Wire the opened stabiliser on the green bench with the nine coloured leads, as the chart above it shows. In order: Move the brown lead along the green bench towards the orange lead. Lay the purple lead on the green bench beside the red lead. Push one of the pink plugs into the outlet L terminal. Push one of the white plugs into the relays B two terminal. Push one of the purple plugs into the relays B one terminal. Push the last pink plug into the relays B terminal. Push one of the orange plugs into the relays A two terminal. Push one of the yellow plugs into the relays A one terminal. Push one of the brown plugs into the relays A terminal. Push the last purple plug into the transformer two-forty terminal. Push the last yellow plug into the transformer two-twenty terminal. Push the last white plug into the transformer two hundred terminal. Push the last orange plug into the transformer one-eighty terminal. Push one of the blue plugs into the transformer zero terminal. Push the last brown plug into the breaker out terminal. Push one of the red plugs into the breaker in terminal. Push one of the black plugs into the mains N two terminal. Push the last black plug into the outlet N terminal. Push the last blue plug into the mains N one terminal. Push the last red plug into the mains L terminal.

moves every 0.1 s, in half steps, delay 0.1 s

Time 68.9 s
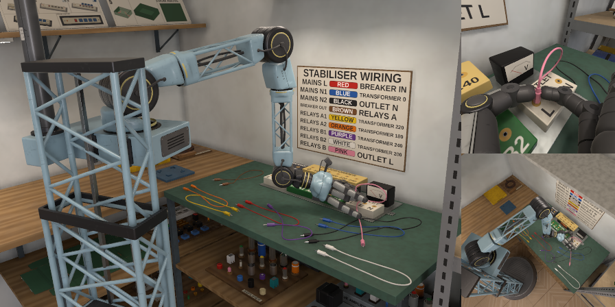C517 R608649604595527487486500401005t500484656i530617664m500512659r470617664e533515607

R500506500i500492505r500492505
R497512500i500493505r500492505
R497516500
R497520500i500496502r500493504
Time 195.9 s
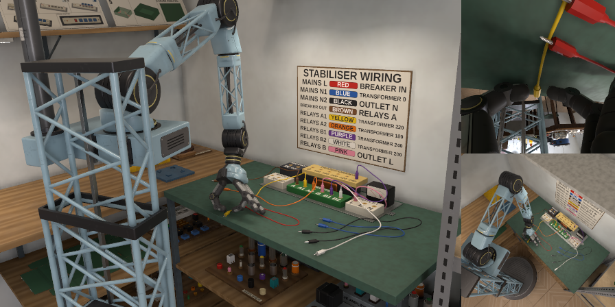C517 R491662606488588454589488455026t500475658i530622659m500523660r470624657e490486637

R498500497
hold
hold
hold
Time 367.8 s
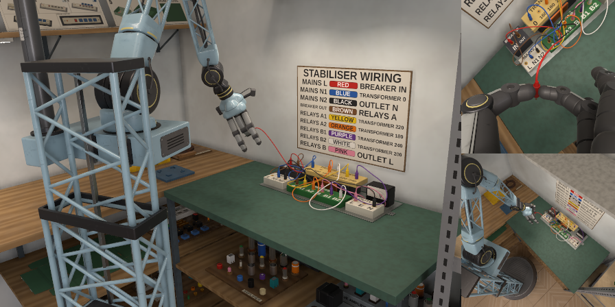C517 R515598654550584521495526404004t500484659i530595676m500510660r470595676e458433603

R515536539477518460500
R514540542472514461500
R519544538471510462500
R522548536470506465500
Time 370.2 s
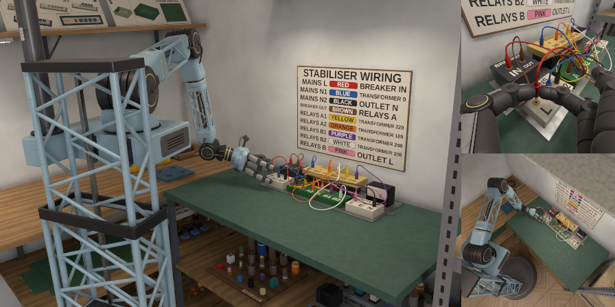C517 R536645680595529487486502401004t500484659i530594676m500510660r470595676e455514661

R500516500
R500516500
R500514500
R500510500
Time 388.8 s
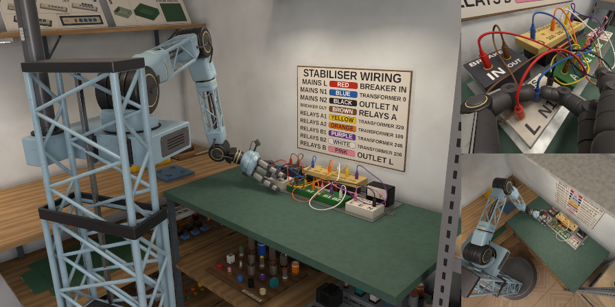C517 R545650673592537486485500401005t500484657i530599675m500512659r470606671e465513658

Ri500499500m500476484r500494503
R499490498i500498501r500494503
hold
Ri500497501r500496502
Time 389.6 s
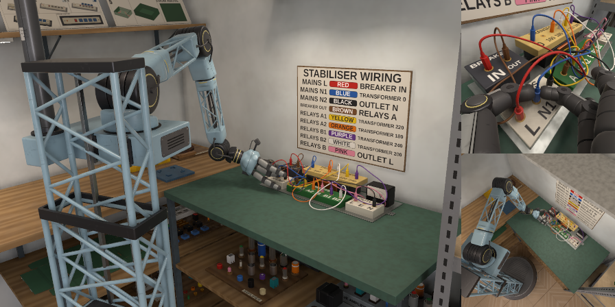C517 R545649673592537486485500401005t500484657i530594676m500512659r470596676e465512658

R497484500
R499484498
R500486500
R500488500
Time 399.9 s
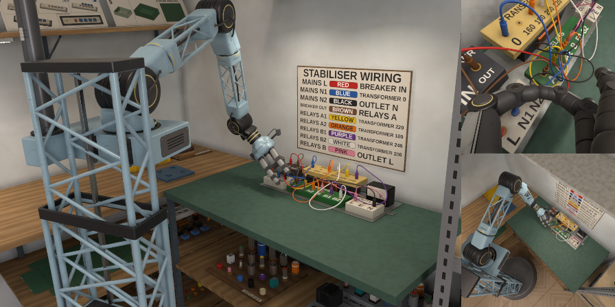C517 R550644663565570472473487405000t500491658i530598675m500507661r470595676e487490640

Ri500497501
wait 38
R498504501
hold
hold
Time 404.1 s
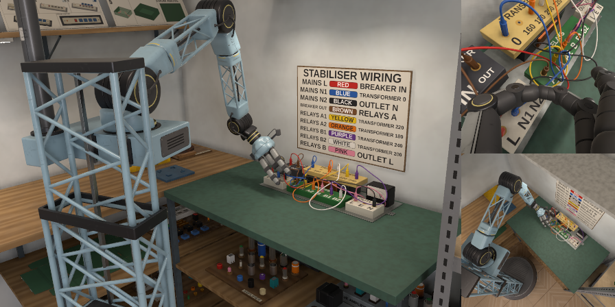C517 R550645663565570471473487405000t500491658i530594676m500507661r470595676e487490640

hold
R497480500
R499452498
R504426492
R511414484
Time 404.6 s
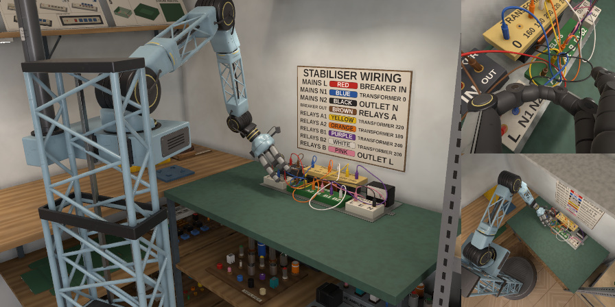C517 R550640663565570472473486405000t500490658i530594676m500507661r470595676e487486639

R522414473
R534422462
R547440449t500507495i500501500m500488491
R557462439t500505496i500494502m500491493r500493503
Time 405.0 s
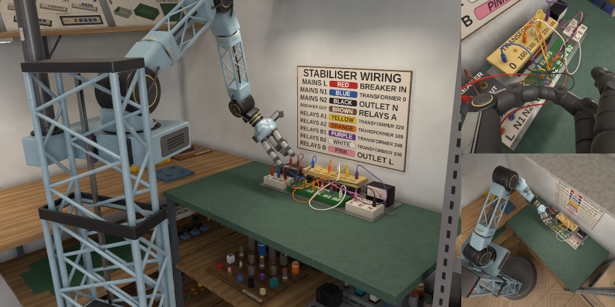C517 R554623658565570472473486405000t500490658i530594676m500507661r470595676e487471630

R561490435t500504497i500491503m500493495r500491504
R561514435t500504497i500491503m500493495r500491503
R555540443t500500499i500491503m500499498r500492503
R547558449t500499499i500506498m500499499r500506498
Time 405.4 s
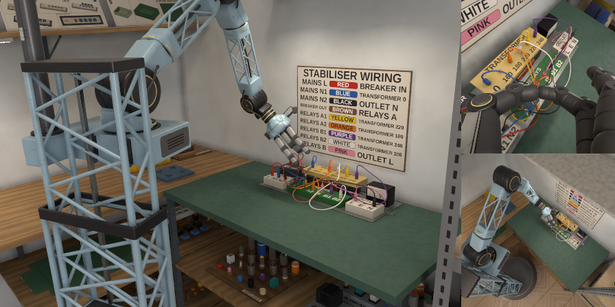C517 R566620645565570471473486405000t500490658i530587679m500508660r470587679e492467623

R533568464i500515494m500499499r500515494e527552519
R522568476i500520492m500499499r500519492
R510560490i500516492r500515492
R504546495i500510494r500510494
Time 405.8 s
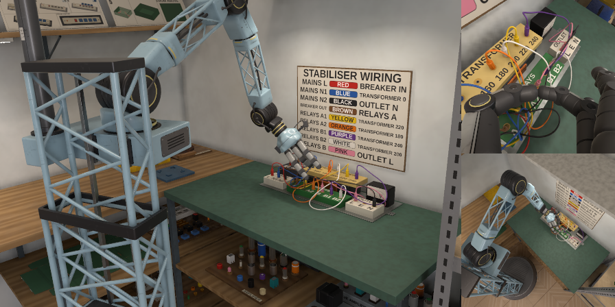C517 R574633637565570471473486405000t500488657i530598675m500509660r470598675e498477625

R502526499i500506496r500506496
Ri500504498r500504497
Ri500503499m500498499r500503498
hold
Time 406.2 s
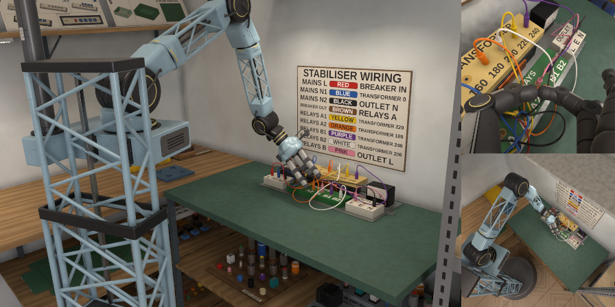C517 R575639636565570471473486405000t500488657i530609669m500509660r470608669e500483628

R499502498
R500514497t500501500i500501499
R499526496
R500528497
R499526498t500507496m500486493r500502499
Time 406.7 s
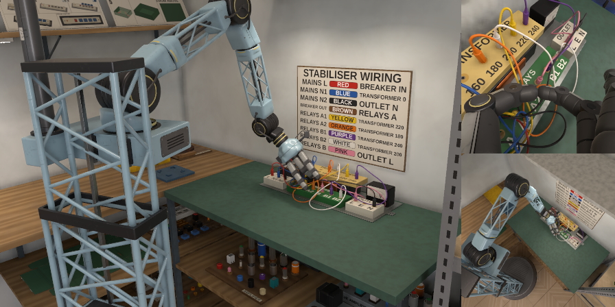C517 R575642636565570471473486405000t500488657i530611668m500509660r470610668e501485628

R497524500t500512493i500497502m500478487r500499501
R498522501t500514492i500494504m500474483r500494504
R498516504i500492505m500474483r500492505
R497512502t500513492i500492504r500492505
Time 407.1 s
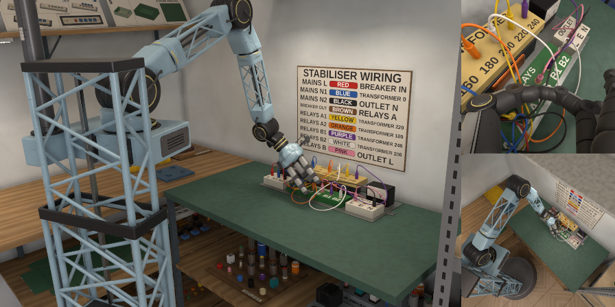C517 R575646635565570471473486405000t500491656i530609669m500507659r470609669e502488630

R498510504t500513492i500494503r500492504
Ri500494503r500493503
Rt500514492i500494503m500473483r500495502
Rr500496502
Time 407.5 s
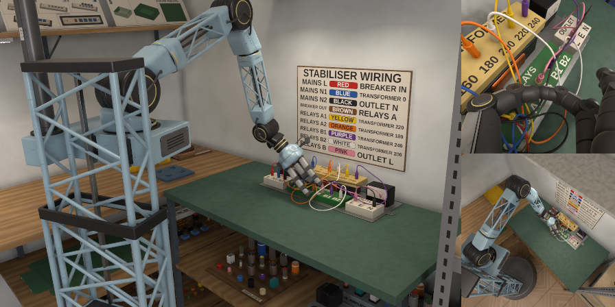C517 R575646635565570472473487405000t500491656i530600674m500507659r470599674e502489630

R497504502i500496502
R492478503i500498501
R492442503
R501408494
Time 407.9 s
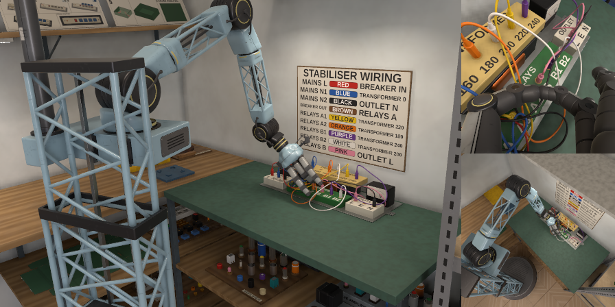C517 R575645635565570472473487405000t500491657i530595676m500507660r470595676e501487629

R515400481
R533456467
R542522463
R532560473t500509495i500496501m500484489r500497501
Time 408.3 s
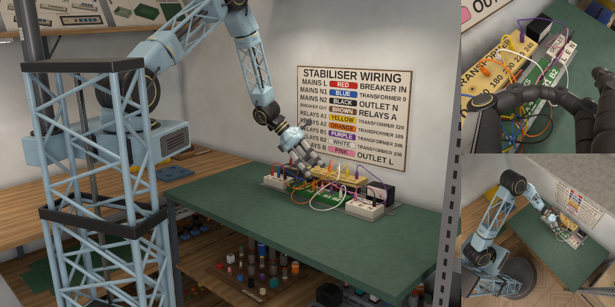C517 R578629632565570472473487405000t500491657i530595676m500507661r470595676e499474622

R516556488t500506496i500492503m500489492r500492503
R502532496t500503497i500491503m500493494r500491503
Rt500501498i500491503m500496496r500491503
Rt500499500i500499500m500499499r500499500
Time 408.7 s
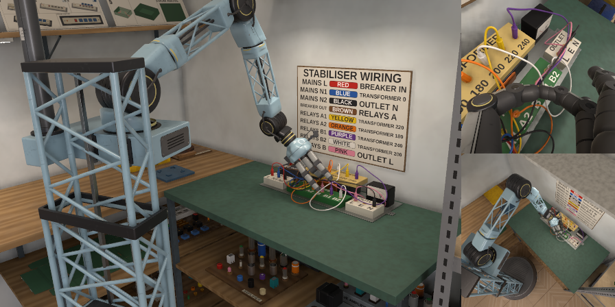C517 R582639629565570471473486405000t500490657i530588679m500508660r470588679e504482624

Rt500499500i500511496m500499499r500511496
R500502500t500499500i500518493r500518493
R502512499i500518492r500518492
R503524498i500513493r500512493
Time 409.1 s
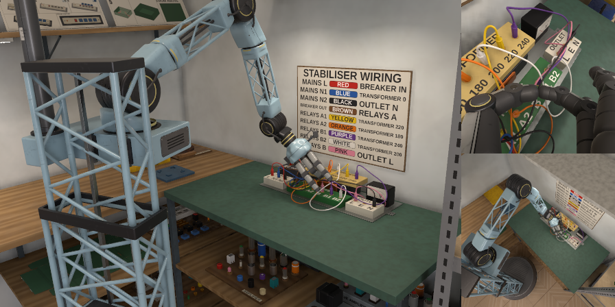C517 R582639629565570471473486405000t500488657i530595676m500509660r470595676e504483624

R502528499i500508495r500508495
R500526500t500501500i500505497m500495499r500505497
R498522501t500506497i500504498m500486493r500504498
R498520501t500512494i500500501m500478486r500500501
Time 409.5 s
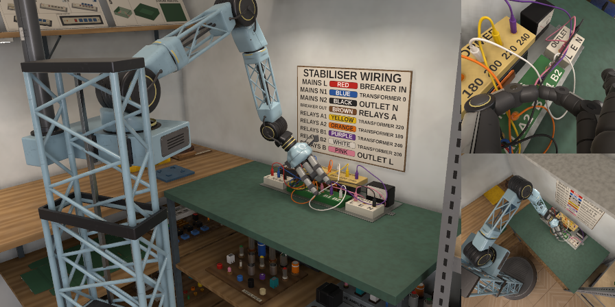C517 R583644628565570471473486405000t500489656i530608669m500509660r470608669e505487625

R498518504t500514492i500494503m500474482r500494504
R497514502i500495503
Rt500513492i500496502
Ri500493503r500496502
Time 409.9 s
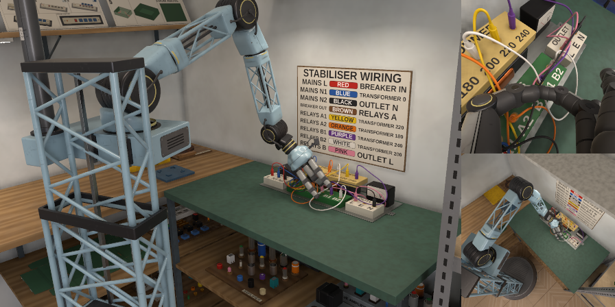C517 R583646628565570471473486405000t500491656i530605671m500508660r470605671e506489626

Rt500514492m500473482r500495502
Ri500493503r500495502
Ri500495502r500495502
R496502505t500514492r500495502
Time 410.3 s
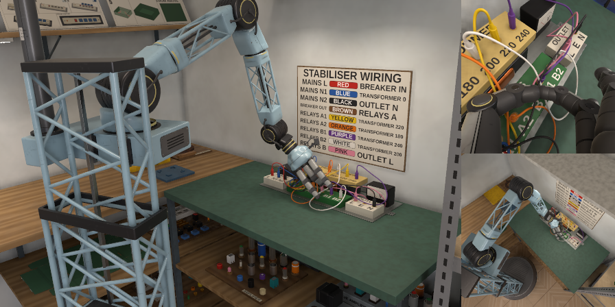C517 R583646628565570472473487405000t500491656i530598674m500508660r470599674e506489626

R495496506i500498501
R493496508i500499501
R492498509
R493506508
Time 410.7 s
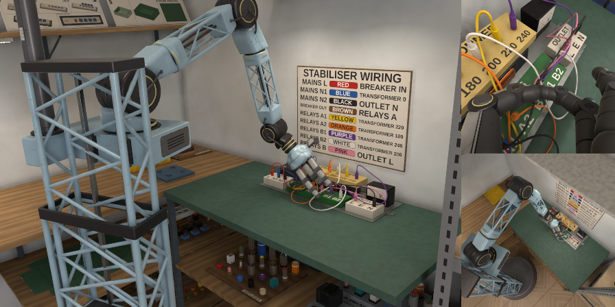C517 R582645628565570471473486405000t500492656i530595676m500508661r470595676e506488626

R495512506m500472481
R496516505
R498514504
hold
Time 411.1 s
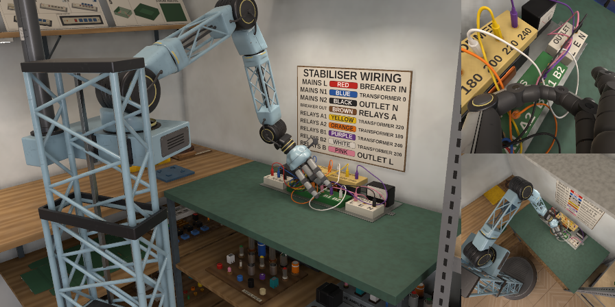C517 R582646629565570471473486405000t500492656i530595676m500508661r470595676e506489627

hold
hold
hold
hold
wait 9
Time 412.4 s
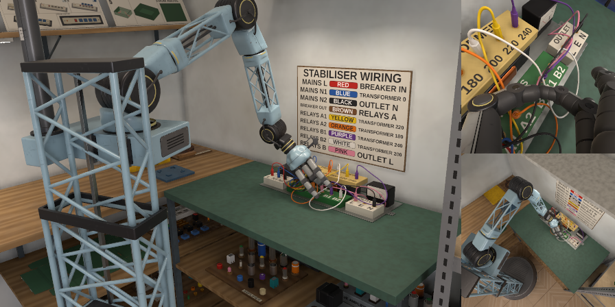C517 R582646629565570472473487405000t500492656i530595676m500508661r470595676e506489626

hold
hold
hold
hold
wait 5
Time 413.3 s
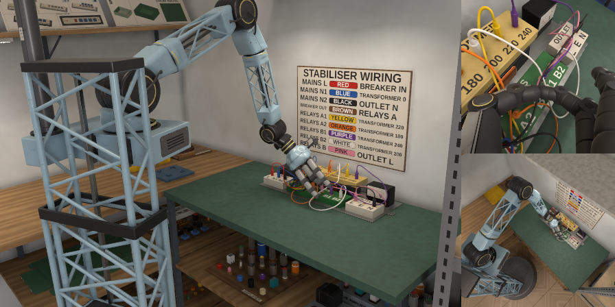C517 R582646629565570472473487405000t500492656i530595676m500508661r470595676e506489626

hold
R499512498
R502512496
R502512493
R501512494
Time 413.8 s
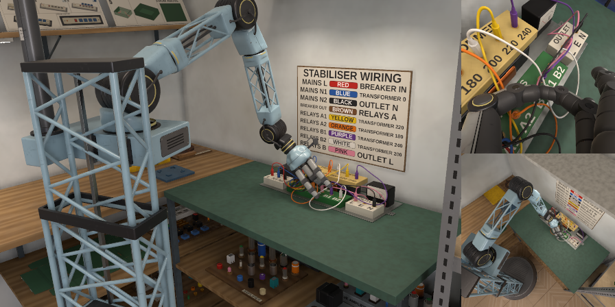C517 R582646629565570472473487405000t500492656i530595676m500508661r470595676e506489626

hold
hold
hold
hold
hold
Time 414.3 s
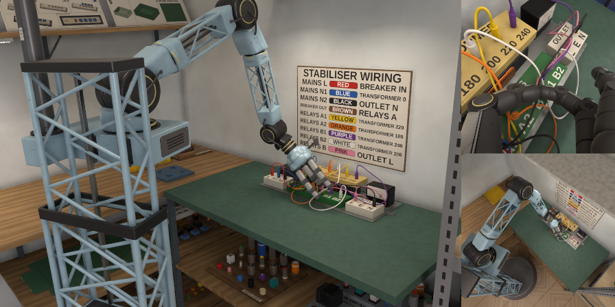C517 R582646628565570472473487405000t500492656i530595676m500508661r470595676e506489626

hold
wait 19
R498504501
R497494502t500508495i500505498m500479487r500504498
R497480502t500491502i500516491m500501498r500515492
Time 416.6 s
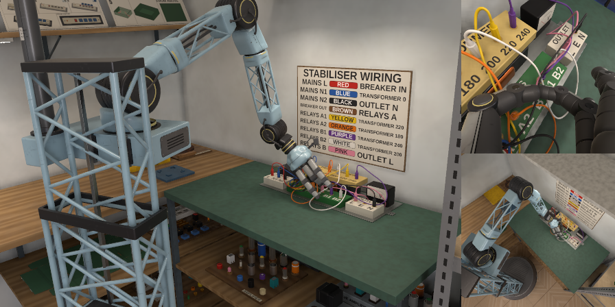C517 R582646628565570472473487405000t500492657i530595676m500508661r470595676e506488626

R498468501t500479505i500524485m500524503r500525485
R500452500t500474505i500521486m500530503r500518489
R499442498t500476504i500514490r500514490
R488432497500496497500i500509493r500509493
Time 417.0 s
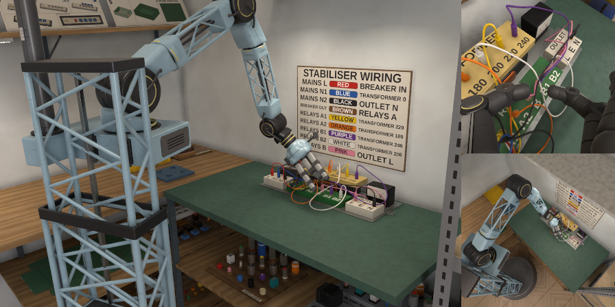C517 R582638629565570472473486405034t500472661i530618662m500529664r470617663e504483624

R474430492501490494500i500505496
R459436486501482489500e444440500
R445448481503474488500e444448503
R435462477505470486500e464456492
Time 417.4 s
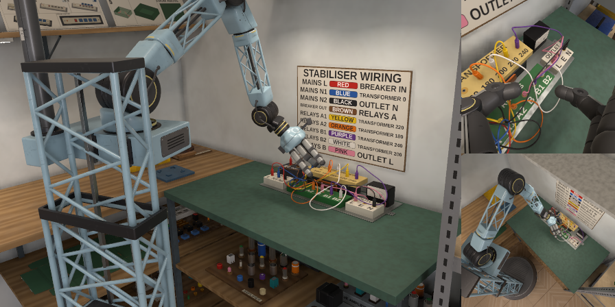C517 R576625626571567479482489402053t500461662i530625657m500537664r470625657e496470621

R429468474505470486500e494464472
R424474470506468485500
R412480464508464484500
R400486461509462483500
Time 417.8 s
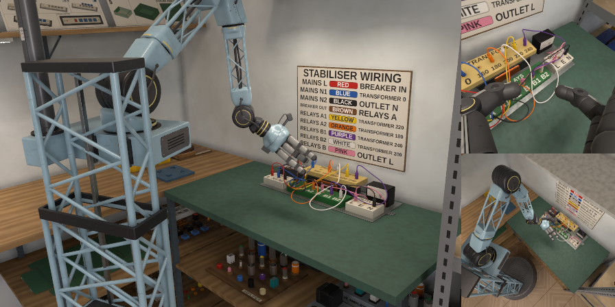C517 R561617621580560499504494400053t500461662i530625657m500537664r470625657e492462617

R400494458511464484500
R415502462511470489500
R449504476508482491500
R483504491
